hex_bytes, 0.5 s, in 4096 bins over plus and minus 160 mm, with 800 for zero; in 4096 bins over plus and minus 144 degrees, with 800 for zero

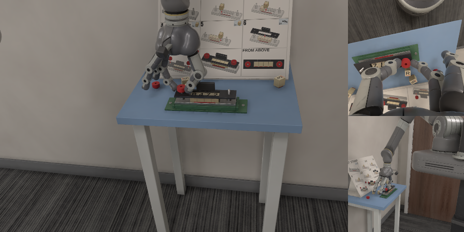R -25 409 731, -4 100 1, -89 -4 45, 21, tips 0 -24 175, 30 97 175, 0 21 178, -30 97 175. Base. Camera 477, -6 57 82, 99 11 0

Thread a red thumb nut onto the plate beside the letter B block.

80080A8027FA7D9B59F668008587EA8007EE8078007937D38007EF803800800800
